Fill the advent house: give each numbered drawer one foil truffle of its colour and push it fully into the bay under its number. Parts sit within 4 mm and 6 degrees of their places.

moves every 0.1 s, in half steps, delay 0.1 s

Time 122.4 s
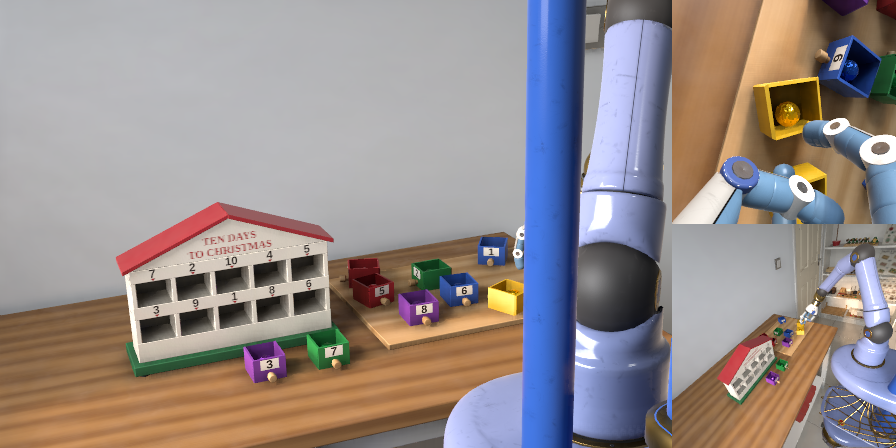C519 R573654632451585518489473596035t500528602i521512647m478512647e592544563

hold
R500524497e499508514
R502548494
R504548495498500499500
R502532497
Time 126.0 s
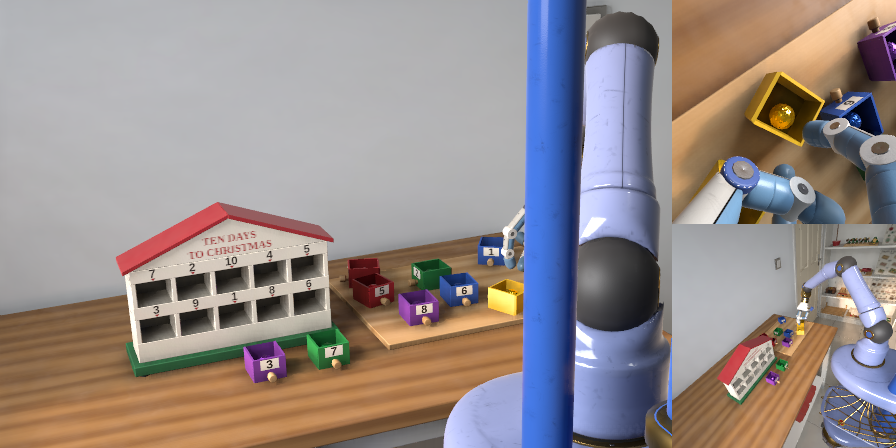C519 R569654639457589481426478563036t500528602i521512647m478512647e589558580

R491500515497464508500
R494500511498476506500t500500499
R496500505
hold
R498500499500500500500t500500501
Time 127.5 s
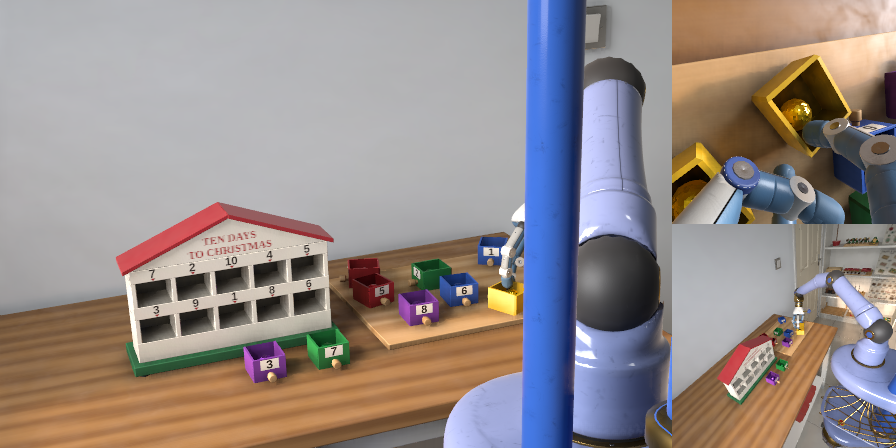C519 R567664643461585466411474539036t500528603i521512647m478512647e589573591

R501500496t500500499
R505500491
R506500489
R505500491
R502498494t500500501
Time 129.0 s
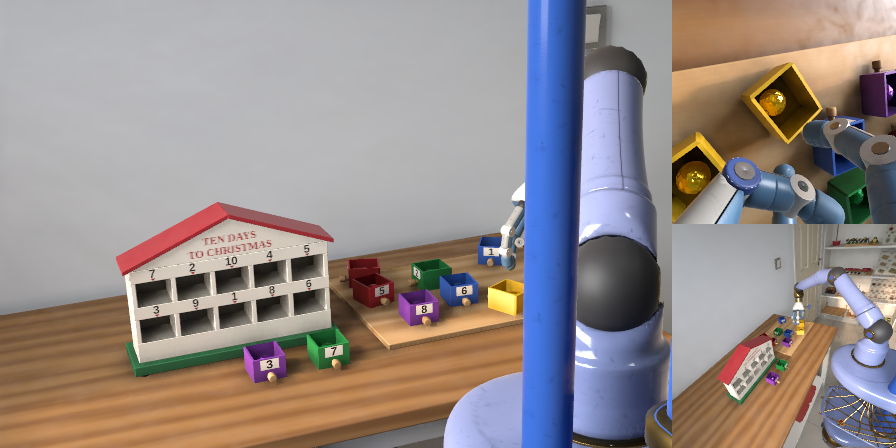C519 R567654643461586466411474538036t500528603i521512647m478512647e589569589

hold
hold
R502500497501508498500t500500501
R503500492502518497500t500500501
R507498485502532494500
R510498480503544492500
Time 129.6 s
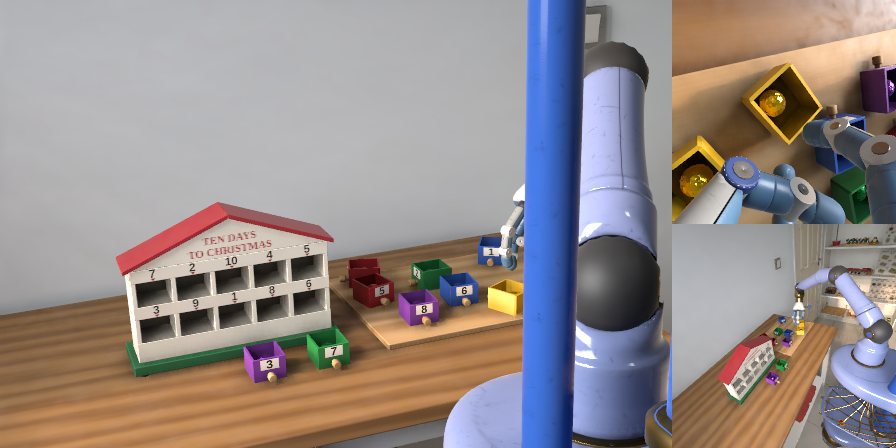C519 R567654642460586469414475544036t500529603i521512647m478512647e589566587

R514498475505558494500t500500499
R516498472504566495500
R518498471503570500500
R516500469503570502500t500500501
R515500474502562507500t500500501
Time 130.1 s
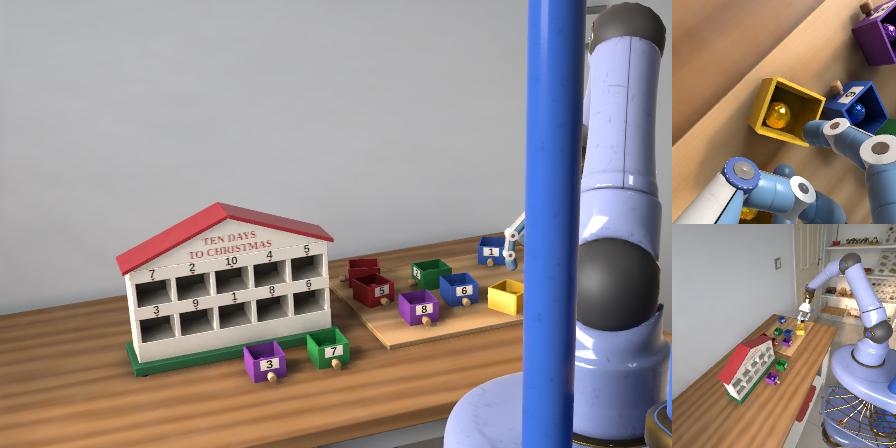C519 R571654636454589495447477582036t500529602i521512647m478512647e590551573

R513498477501552508500
R509500485500538507500
R506500489501524506500t500500499
hold
R501500498499502502500
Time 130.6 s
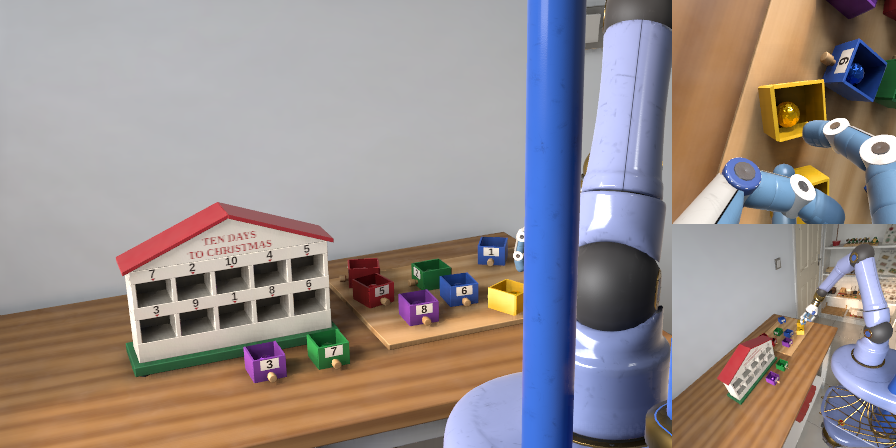C519 R573654632451586517487474596036t500529602i521512647m478512647e591544563

Rt500500501
R500500500500500500500t500500501
hold
R500502500
R499522502t500500499
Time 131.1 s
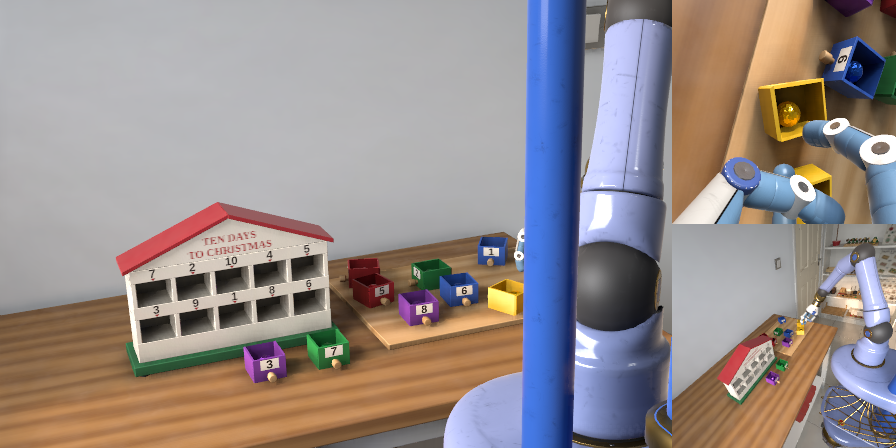C519 R574654631451585517489474596036t500529603i521512647m478512647e592544563

R500542500
R500538500
R500522500t500500501
R500514500
R500512500
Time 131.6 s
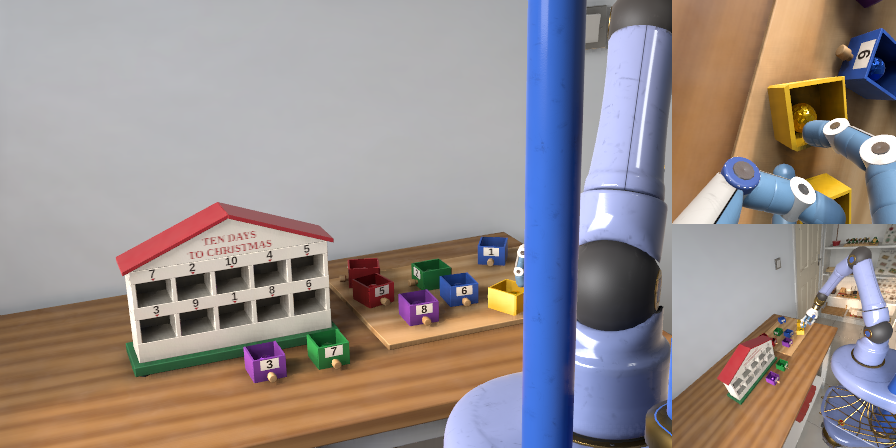C519 R574662631451585517489474596036t500529602i521512647m478512647e594547567

hold
R500502500t500500499
R496500502
R492500501
R489500501
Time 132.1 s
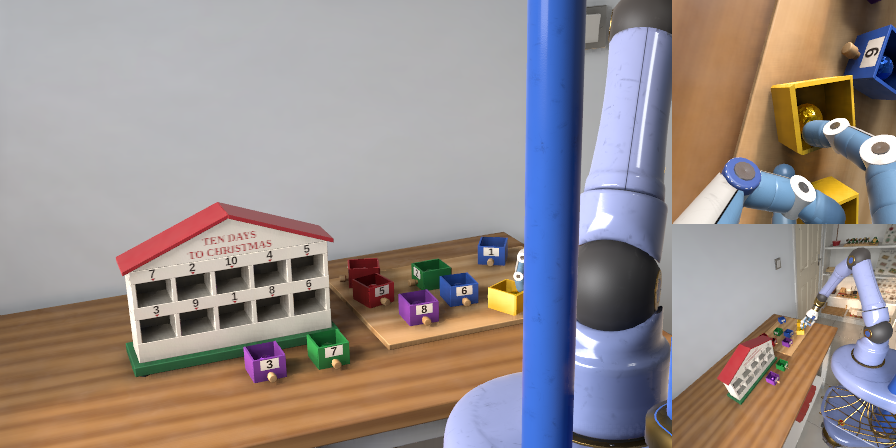C519 R573663632451585517489474596036t500529602i521512647m478512647e594548568

R490500503
R493500502
hold
R501498498i501501500
R506494499i500501500
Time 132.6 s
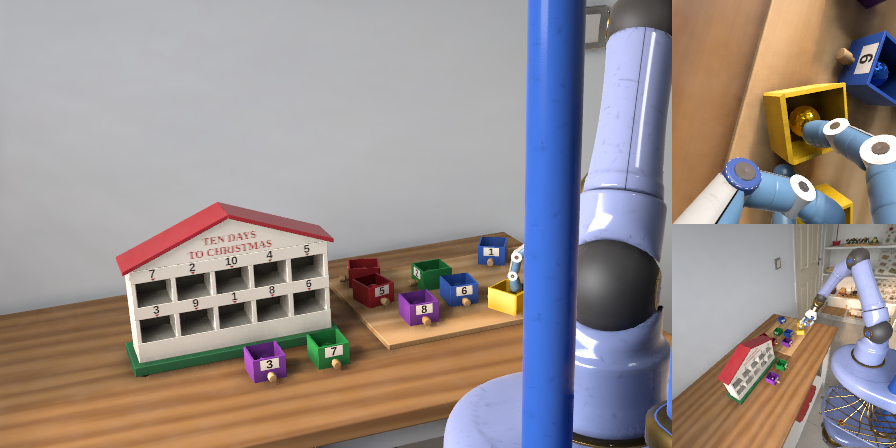C519 R571663632451585517489474596036t500529602i521512647m478512647e594548568

R510486497
R514476495
R510460497i500499500
R503452500
R500466500
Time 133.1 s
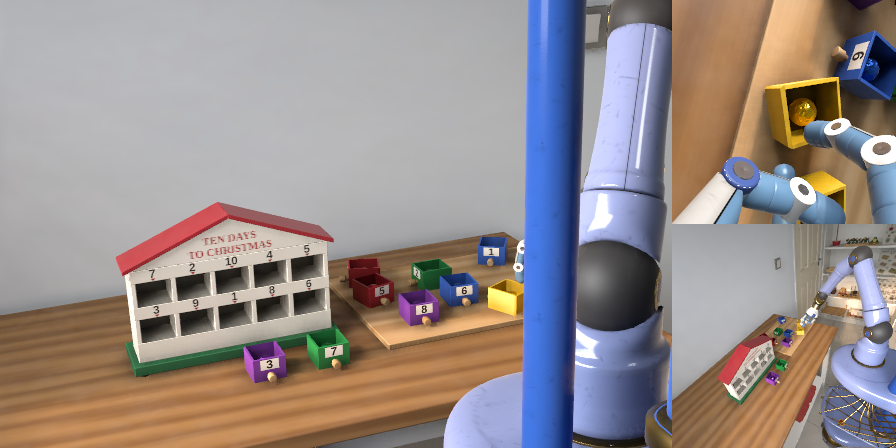C519 R574658631451585518489474596036t500529602i521513647m478512647e593545565

hold
hold
hold
R498500503500492497500
R497500508501482496500
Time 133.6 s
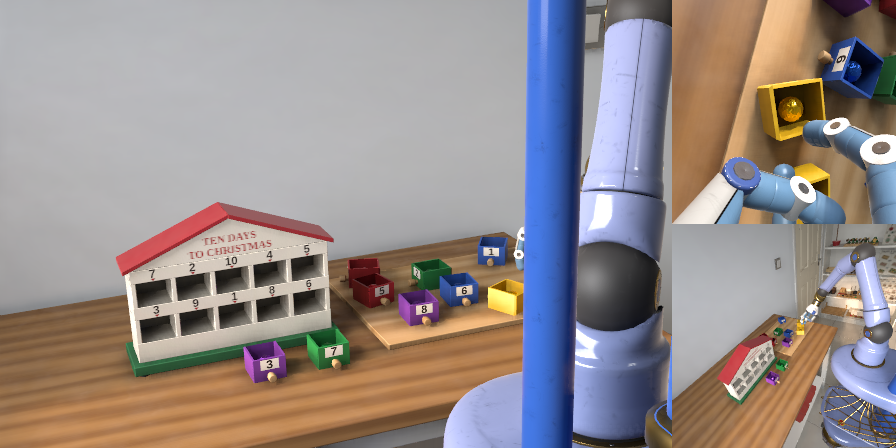C519 R574654631451586517489474596036t500529602i521512647m478512647e592544563

R492500514500468493500
R490498520499456492500
R486500525498442493500
R486500527498432493500
R485500529497428498500
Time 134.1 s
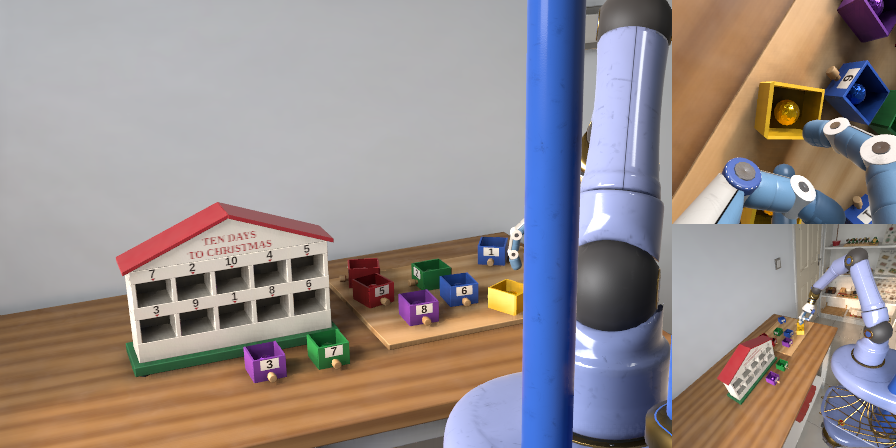C519 R571654635453588501456476587036t500529602i521512647m478512647e591549570

R484500531496430502500
R486502527495438506500
R489502521497450508500
R491500515497464508500
R493500510498476506500
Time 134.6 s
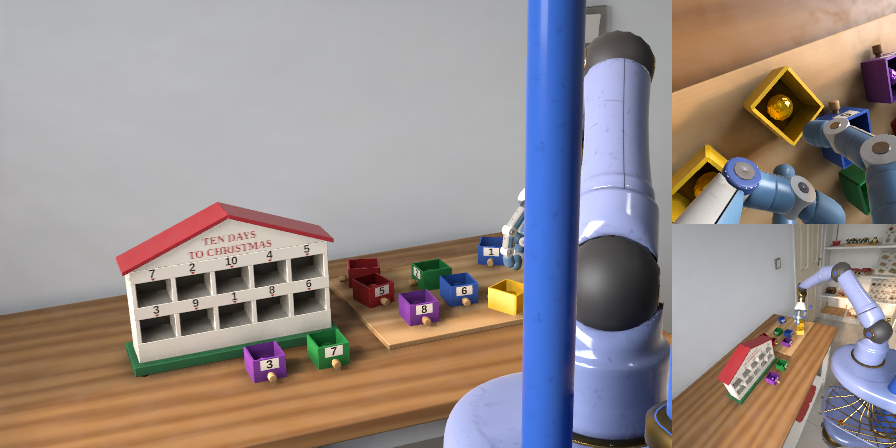C519 R568654641459587472416476548036t500529602i521512647m478512647e590564585

R496502505499488504500
R499500502
R500500500500500500500
hold
R500504500
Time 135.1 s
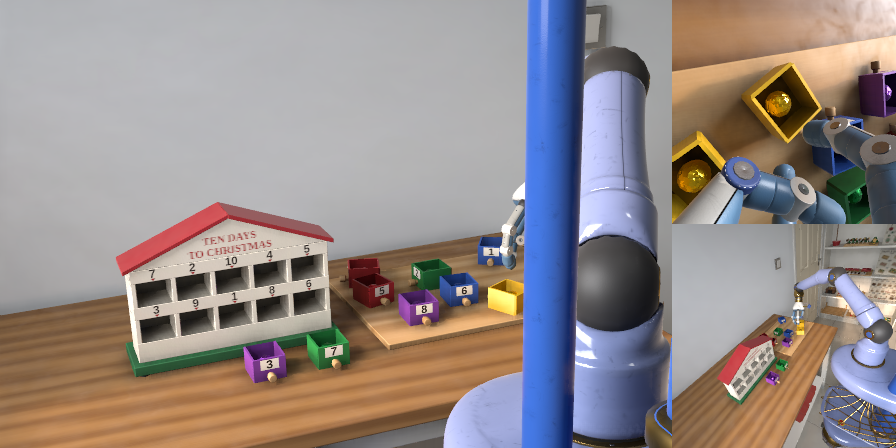C519 R567654643460585466411474538036t500529602i521512647m478512647e590569588

R498524499
R498546499
R498544499
R500532500
R500518500
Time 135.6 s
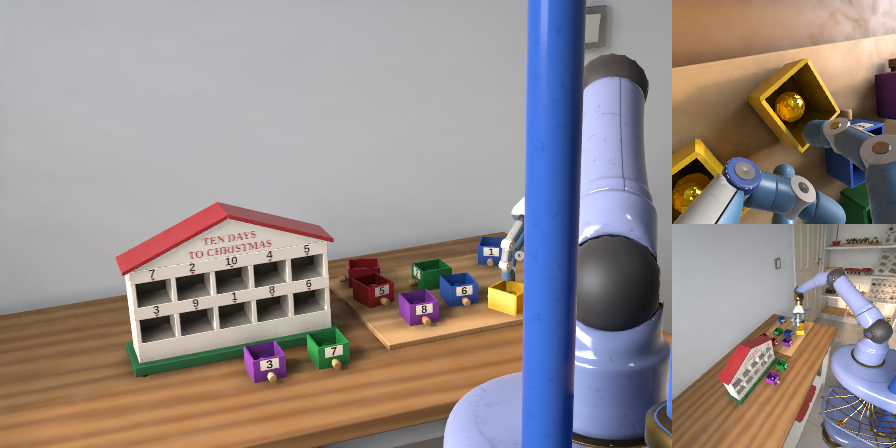C519 R567661643460585466411474538036t500529602i521512647m478512647e590572590

R500512500
R500508500
hold
R501500498
R501500496
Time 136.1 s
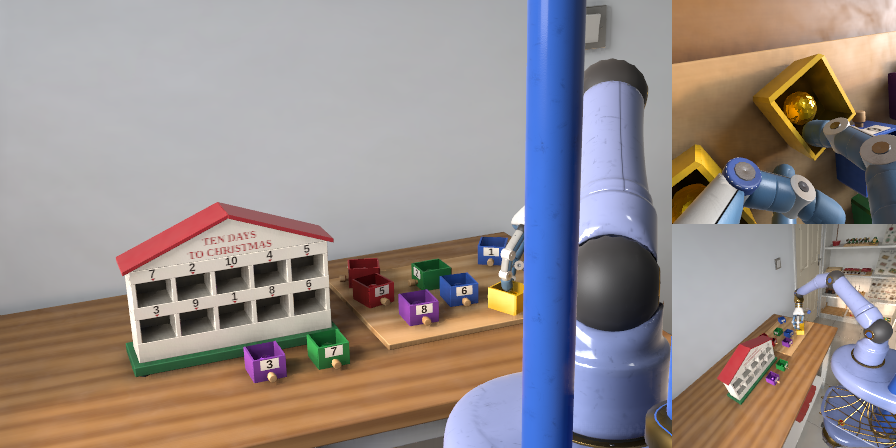C519 R567665643460585466411474538036t500529602i521512647m478512647e590573591

R500500493
R500498493e492492497
R501498496
hold
R500498503
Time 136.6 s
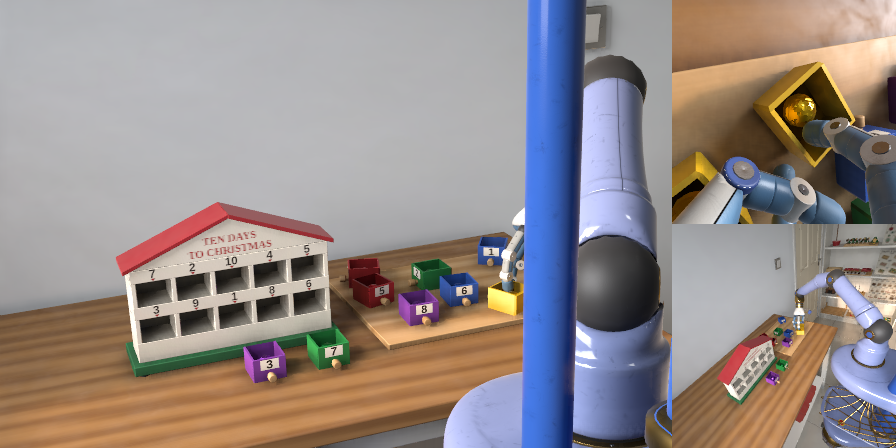C519 R567665641460585466411474538036t500529602i521512647m478512647e589572590

R499492504
R498482506
R498472506
R499458504
R499448502
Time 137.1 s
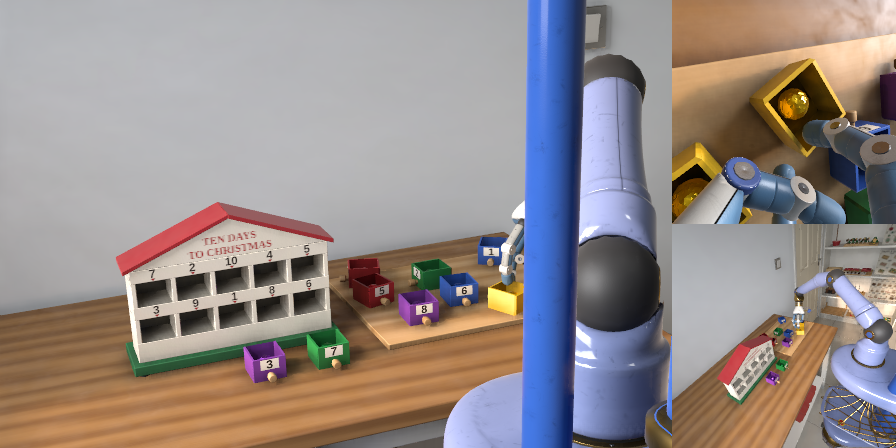C519 R567661642460585466411474538036t500529602i521512647m478512647e589571590

R500464500
hold
R500500500
hold
R500500497500502500500
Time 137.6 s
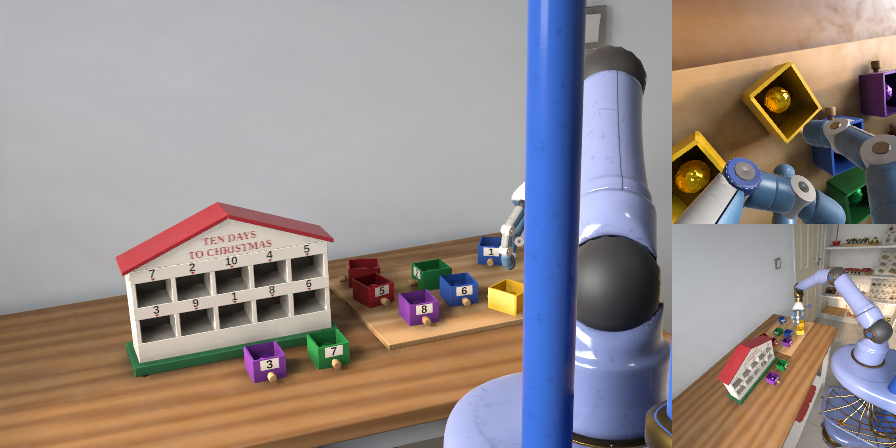C519 R567654643460585466411474538036t500529602i521512647m478512647e589569589

R502500497501508498500
R505500494501516496500
R508498486503532492500
R510498480505546491500
R515498474505558494500
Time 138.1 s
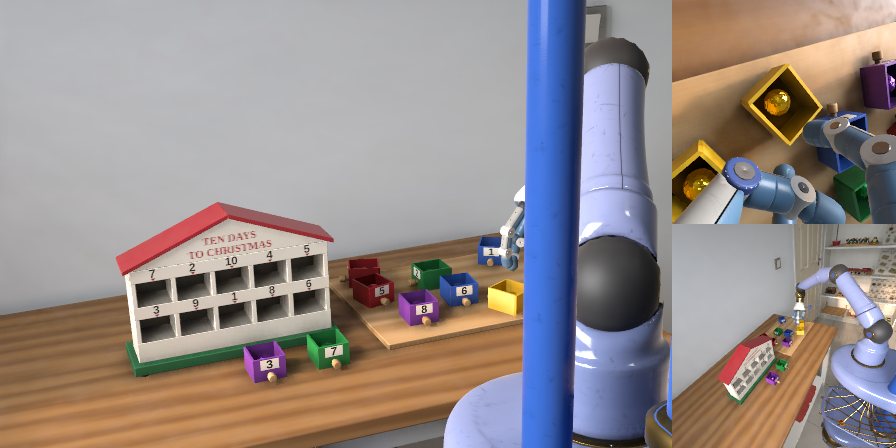C519 R568655641459587472416476549036t500529602i521512647m478512647e589564585

R516498472505566496500
R516498469503570500500
R516498469502570504500
R515500474502562507500
R513500477501552508500
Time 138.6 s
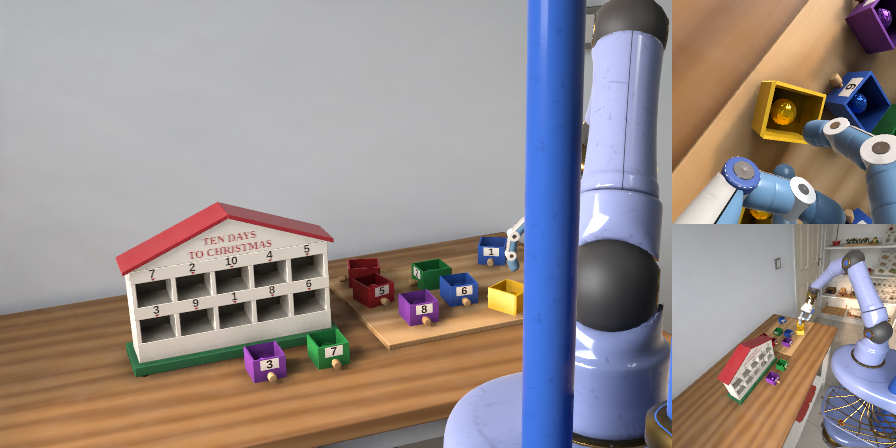C519 R571654635453588502458476587036t500529602i521512647m478512647e590549570

R508500483500538507500
R506500489500524507500
R504500495499512504500
R501500498
hold
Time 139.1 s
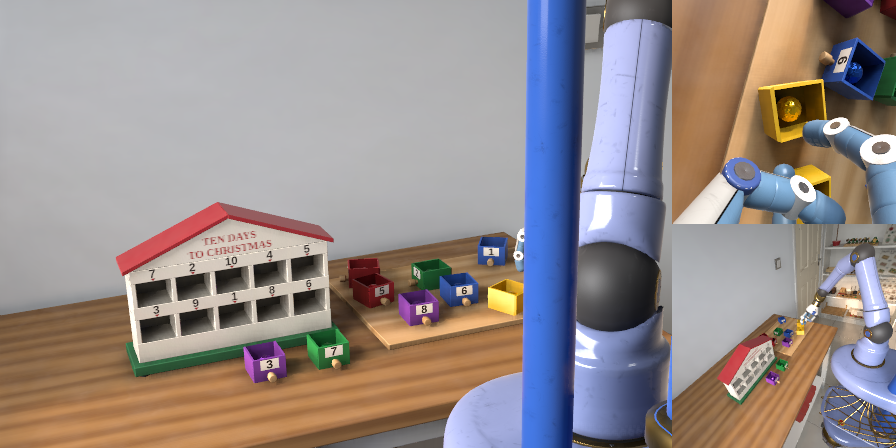C519 R574654631451585517489474596036t500529602i521512647m478512647e591544563

hold
R502522501
R502544501
R500544500
R500528500
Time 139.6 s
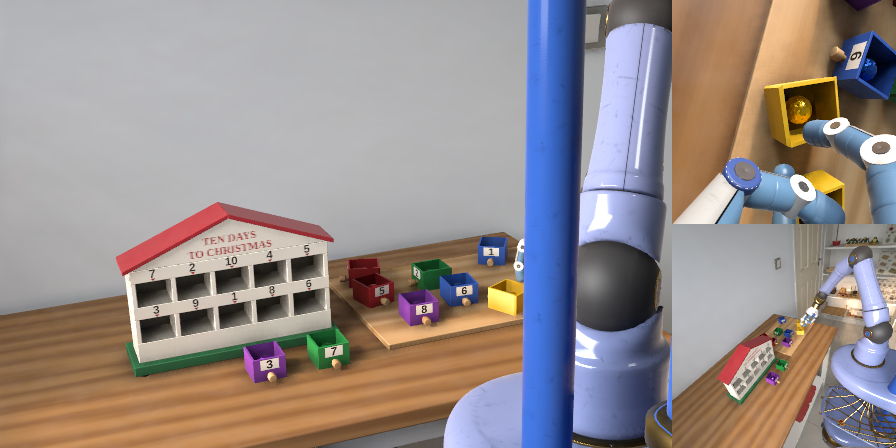C519 R574660631451585517489475596036t500529602i521512647m478512647e593546565

R500518500
R500512500
R500508500
hold
R497500500
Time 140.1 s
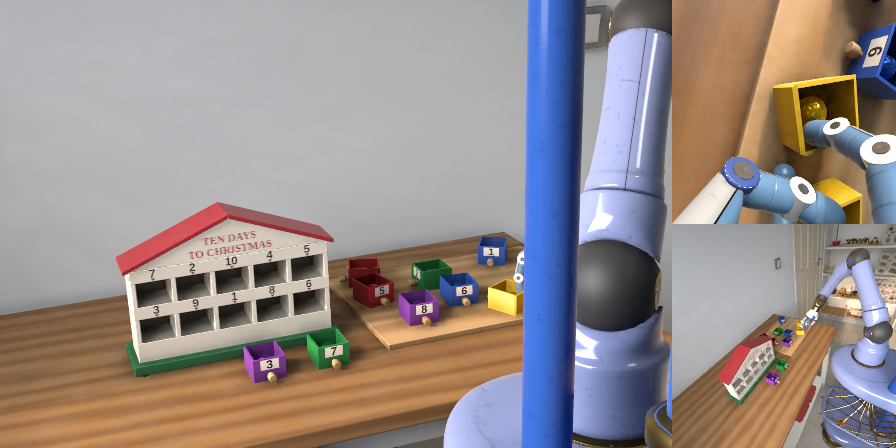C519 R574664631451585517489474596036t500529602i521512647m478512647e594548568

R496500499
R493500500
hold
hold
hold
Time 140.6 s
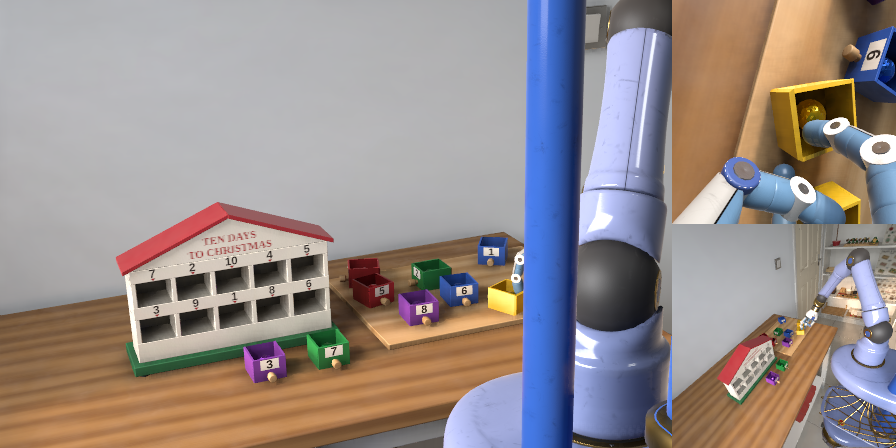C519 R573664631451585517489474596036t500529602i521512647m478512647e594548568

R500496500
R503492500
R506484499
R506474499
R503458500
R503450500
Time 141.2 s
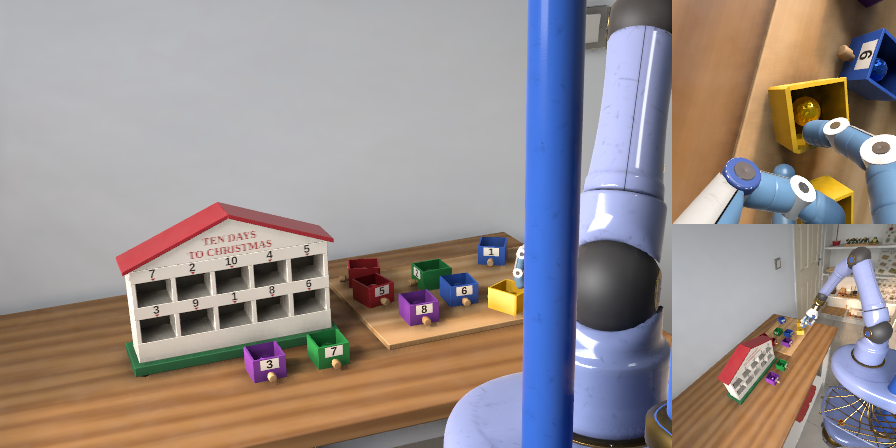C519 R573661631451585517489474596036t500529602i521512647m478512647e593547566

R500464500
hold
hold
hold
R484496501503500492500
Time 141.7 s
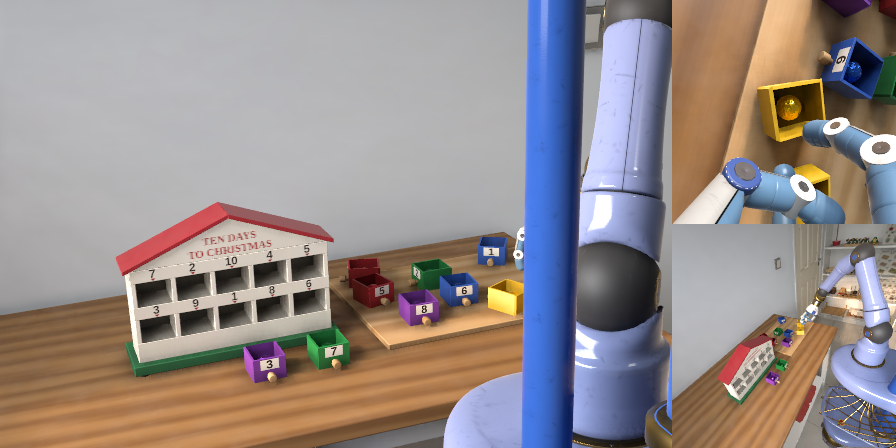C519 R573654631451586517489474596036t500529602i521512647m478512647e591544563

R462492504508500483500
R430490506512502471500
R409492510515504461500
R397496512519504456500
R401502510519502456500
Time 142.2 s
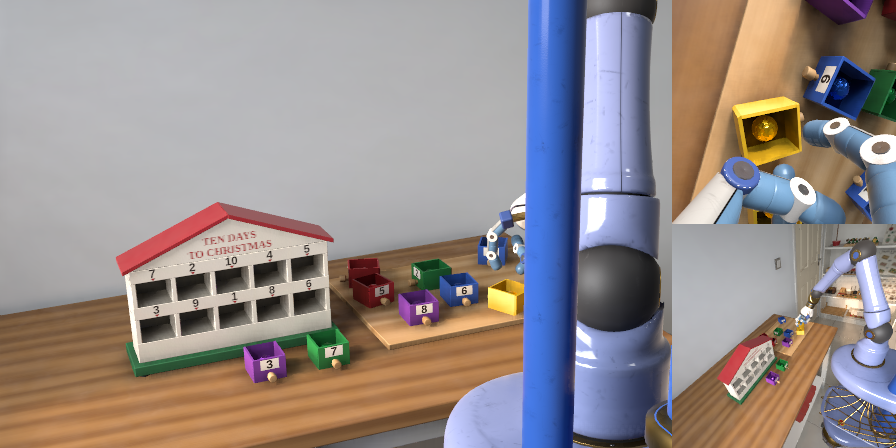C519 R561653633469592524484470594036t500529602i521512647m478512647e579539558

R425510508514502468500
R455518506509502482500
R482516504
R494506501502500497500
hold
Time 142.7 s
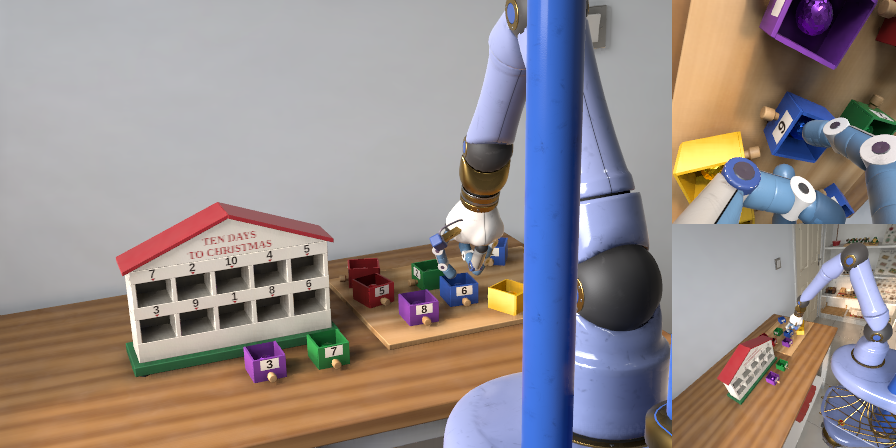C519 R545656636491594534478465591036t500529602i521512647m478512647e561539557

hold
Ri507505500m493504500
hold
Ri508505500m492504500
Ri509505500m492505500
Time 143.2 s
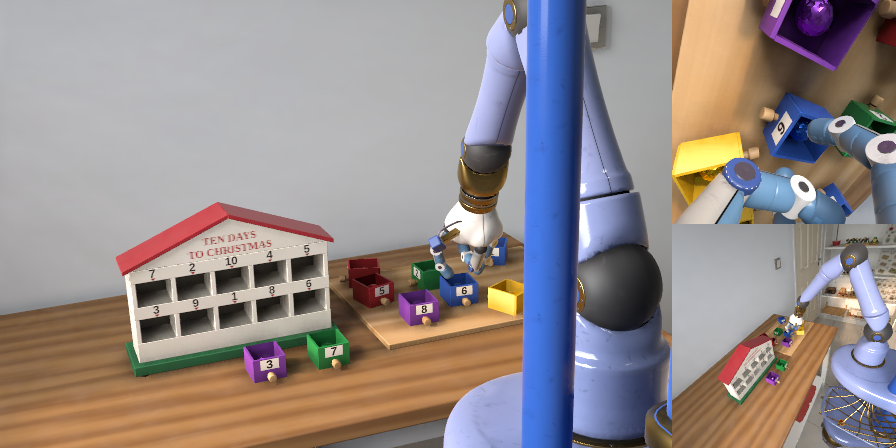C519 R545656636492593535478464591043t500529602i526515647m474515647e560539557

Ri509505500m492505500
Rm493504500
hold
Ri502501500
hold
